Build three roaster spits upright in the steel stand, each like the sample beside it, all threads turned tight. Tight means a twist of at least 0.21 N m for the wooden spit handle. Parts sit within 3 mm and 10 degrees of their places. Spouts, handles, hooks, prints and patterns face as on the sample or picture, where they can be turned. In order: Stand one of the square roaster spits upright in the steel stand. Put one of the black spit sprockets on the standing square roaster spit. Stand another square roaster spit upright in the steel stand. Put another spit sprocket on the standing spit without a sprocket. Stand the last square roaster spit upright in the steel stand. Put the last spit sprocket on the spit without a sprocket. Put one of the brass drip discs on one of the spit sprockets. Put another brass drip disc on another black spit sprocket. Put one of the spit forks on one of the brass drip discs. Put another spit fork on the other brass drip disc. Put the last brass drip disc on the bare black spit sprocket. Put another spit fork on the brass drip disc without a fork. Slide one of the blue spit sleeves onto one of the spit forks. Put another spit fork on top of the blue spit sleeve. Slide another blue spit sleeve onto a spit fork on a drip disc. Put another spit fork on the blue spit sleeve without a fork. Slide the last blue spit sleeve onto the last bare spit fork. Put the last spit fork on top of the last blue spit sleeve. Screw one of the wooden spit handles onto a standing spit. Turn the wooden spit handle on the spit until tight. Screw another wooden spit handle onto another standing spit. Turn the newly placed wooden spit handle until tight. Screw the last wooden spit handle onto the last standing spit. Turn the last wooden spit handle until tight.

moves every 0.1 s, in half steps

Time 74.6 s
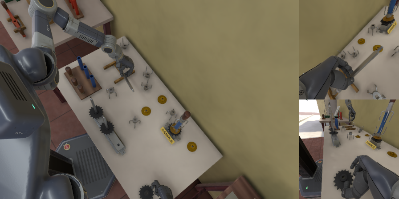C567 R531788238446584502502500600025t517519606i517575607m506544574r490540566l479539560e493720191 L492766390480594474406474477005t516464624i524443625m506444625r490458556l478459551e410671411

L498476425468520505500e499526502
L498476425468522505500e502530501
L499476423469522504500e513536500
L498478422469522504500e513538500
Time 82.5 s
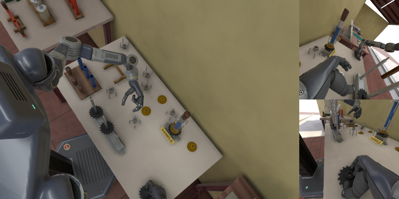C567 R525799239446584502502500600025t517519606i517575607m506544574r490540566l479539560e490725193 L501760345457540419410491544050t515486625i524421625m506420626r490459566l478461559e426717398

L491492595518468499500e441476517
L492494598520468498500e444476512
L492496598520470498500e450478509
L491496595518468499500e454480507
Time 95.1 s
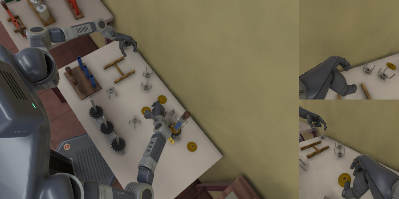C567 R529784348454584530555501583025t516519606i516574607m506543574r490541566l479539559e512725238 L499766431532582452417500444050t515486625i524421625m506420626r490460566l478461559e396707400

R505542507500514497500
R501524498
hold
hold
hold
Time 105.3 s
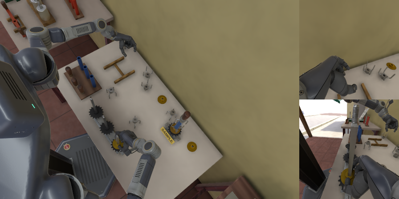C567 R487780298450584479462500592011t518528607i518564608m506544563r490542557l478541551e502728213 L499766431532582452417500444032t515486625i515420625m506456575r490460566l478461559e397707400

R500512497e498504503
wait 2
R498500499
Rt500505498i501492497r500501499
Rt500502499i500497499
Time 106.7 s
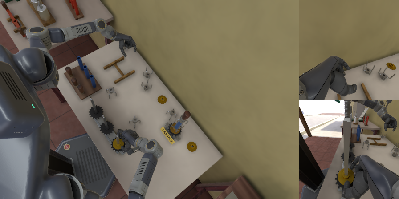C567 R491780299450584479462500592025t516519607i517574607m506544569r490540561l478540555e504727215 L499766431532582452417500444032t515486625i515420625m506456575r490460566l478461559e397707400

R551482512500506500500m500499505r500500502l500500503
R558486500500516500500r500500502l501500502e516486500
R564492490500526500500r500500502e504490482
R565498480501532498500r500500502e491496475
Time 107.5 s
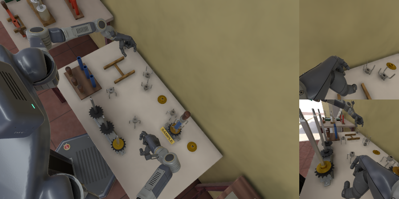C567 R517778296446584499499500600025t517519607i517575607m506543574r490540566l478539560e503725209 L499766431532582452417500444032t515486625i515420625m506456575r490460566l478461559e397707400

R556506471500536500500e477504474
R555506472500538500500e479504478
R553508475500538500500
R553508478501536498500
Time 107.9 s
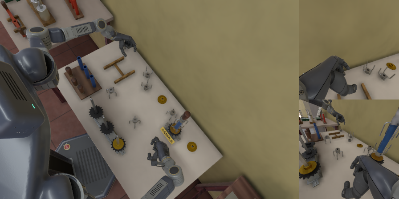C567 R530780291447584515527500596025t517519607i517575607m506543574r490540566l478539560e498727204 L499766431532582452417500444032t515486625i515420625m506456575r490460566l478461559e397707400

R555508479501536498500
R555506482500536500500
R554506487500536500500
R553508491500538500500e495500496
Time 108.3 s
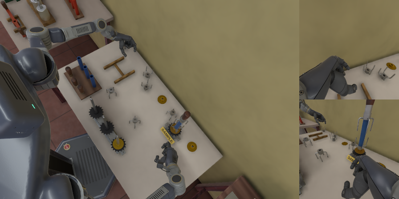C567 R543781288454584529553500585025t517519607i517575607m506543574r490540566l478539560e495728203 L499766431532582452417500444032t515486625i515420625m506456575r490460566l478461559e397707400

R555508492500538500500
R555506495498536499500
R552506498498536499500
R554506499501538498500
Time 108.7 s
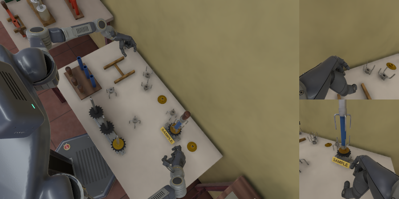C567 R556783288463584540575500567025t517519607i517575607m506543574r490540566l478539560e494728203 L499766431532582452417500444032t515486625i515420625m506456575r490460566l478461559e397707400

R556506501501538498500
R555506505500536500500
R555506508500536500500e520492510
R555508508498538499500
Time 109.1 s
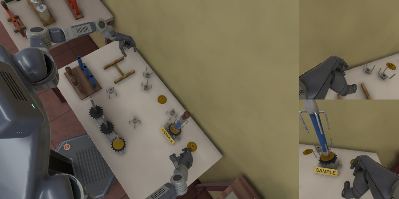C567 R569785289476584549590500543025t517519607i517575607m506543574r490540566l478539560e497728205 L499766431532582452417500444032t515486625i515420625m506456575r490460566l478461559e397707400

R554508509498538499500
R554508512501538498500
R555506511501538498500
R553506511500536500500
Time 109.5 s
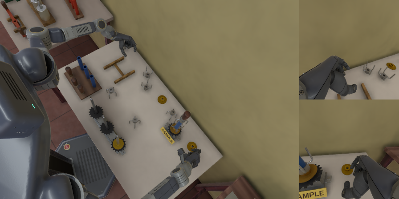C567 R582787292492584554599500516025t517519607i517575607m506543574r490540566l478539560e501728211 L499766431532582452417500444032t515486625i515420625m506456575r490460566l478461559e396707400

R548504510500534500500
R538504507500526500500
R525504504500518500500
R512502501500510500500
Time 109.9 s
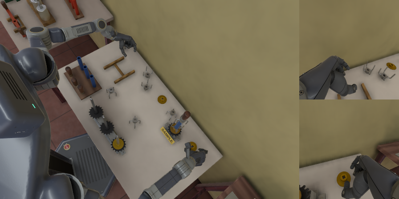C567 R591788294502584555600500496025t517519607i517575607m506543574r490540566l478539560e504729218 L499766431532582452417500444032t515486625i515420625m506456575r490460566l478461559e396707400

R501500498
hold
hold
R498514509
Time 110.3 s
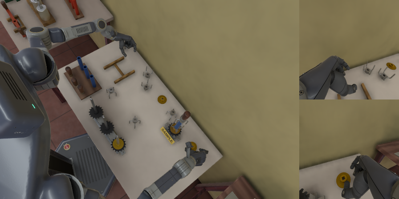C567 R592788294503584554600500494025t517519607i517575607m506543574r490540566l478539560e504729219 L499766431532582452417500444032t515486625i515420625m506456575r490460566l478461559e396707400

R498530519500502500500e510500526
R499536524e511500531
R498536522e510500533
R497532513e506498528
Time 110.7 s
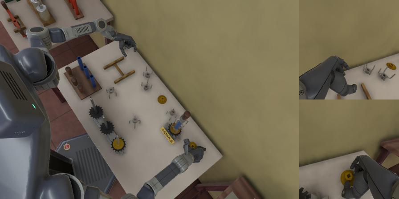C567 R592797300503584554600501494025t517519607i517575607m506543574r490540566l478539560e506729225 L499766431532582452417500444032t515486625i515420625m506456575r490460566l478461559e396707400

R498524503e505498519
R498512499e503498510
Re502500504
hold
hold
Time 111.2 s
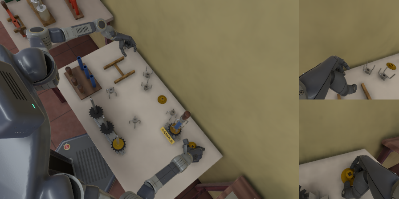C567 R592799300503584554600500494025t517519607i517575607m506543574r490540566l478539560e506729227 L499766431532582452417500444032t515486625i515420625m506456575r490460566l478461559e396707400

Rt500504500i500496500
Rt500505500i500495500
hold
Ri500495501
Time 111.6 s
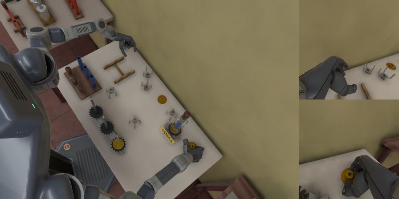C567 R592799300503584554600501494018t517523607i517570607m506543574r490540566l478539560e506729227 L499766431532582452417500444032t515486625i515420625m506456575r490460566l478461559e396707400

Ri500495501
Rt501502500i501495500
Rt501503500i501494500
Rt501504500i501494500
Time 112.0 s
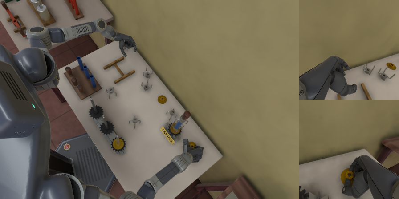C567 R592799300503584554600501494013t517526607i518564609m506543574r490540566l478539560e506729227 L499766431532582452417500444032t515486625i515420625m506456575r490460566l478461559e396707400

Rt500501500i500499500
Rt500502498i501497497r500500499l500500499
Rt500506497i501494496m500500497r500500497l501500497
Rt500508497i501492496
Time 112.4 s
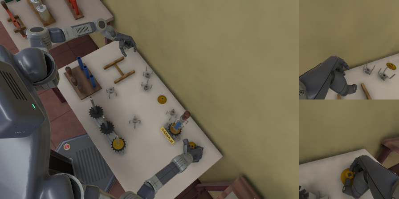C567 R592799300503584554600501494011t518527606i518564608m506543572r490540564l479539558e506729227 L499766431532582452417500444032t515486625i515420625m506456575r490460566l478461559e396707400

R498498499m500500497r500500497l501501497
Rt500508497i501490496m500500497r500500497
Ri502490496m500500497r500500497l500500498
Rm500500497r500500497l500500498
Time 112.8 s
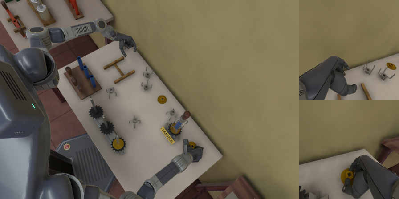C567 R592799300503584554600500494011t518527607i518564608m507543568r490540561l479540555e506729227 L499766431532582452417500444032t515486625i515420625m506456575r490460566l478461559e396707400

R498496499
R498482499m500500497r500501497l500501498
R497464498
R488446493501498498500
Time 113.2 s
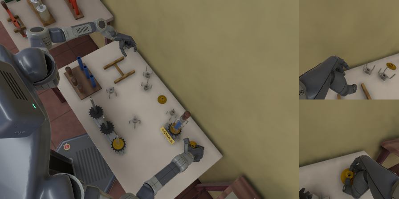C567 R591794300503584554600500494011t518528607i518564609m507543565r490541558l479541553e505730226 L499766431532582452417500444032t515486625i515420625m506456575r490460566l478461559e396707400

R477436490501494498500m500501498r500501499l500501498e488498457
R463436486500488500500
R451440482500482500500
R442448480500480500500m500501499r499501499
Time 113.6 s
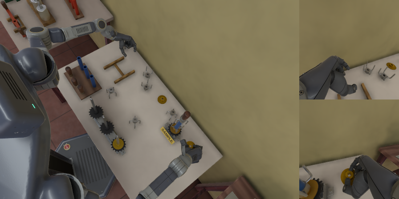C567 R583780297499584554600499503011t518528607i518564609m507544563r490542557l478542551e501730215 L499766431532582452417500444032t515486625i515420625m506456575r490460566l478461559e396707400

R441454479500480500500
R451466482502482501500
R464478487502486501500e492490471
R481490492
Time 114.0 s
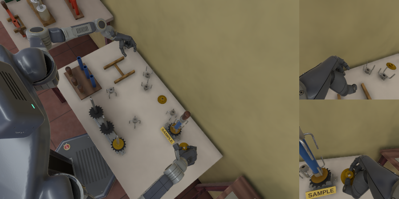C567 R573774293493584554599499515012t518528607i518564609m506545563r490542556l478542551e495730206 L499766431532582452417500444032t515486625i515420625m506456575r490460566l478461559e397707400

hold
hold
hold
R498498499
B495504495
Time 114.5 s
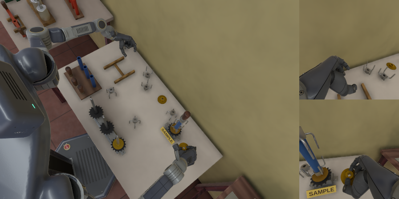C567 R573774293492584554599500515012t518528607i518564609m506545563r490542556l478542551e495730205 L499766431532582452417500444032t515486625i515420625m506456575r490460566l478461559e397707400

B485512486
B475521476
B467528468
B460534462
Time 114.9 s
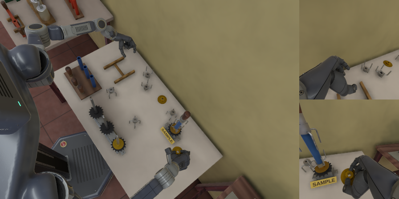C567 R562774287496584555600500508012t518528607i518564609m506545563r490542556l478542551e478730205 L497766429529582451414500450032t515486625i515420625m506456575r490460566l478461559e392707406

B455538458
B454540455
B455539455
B458537458
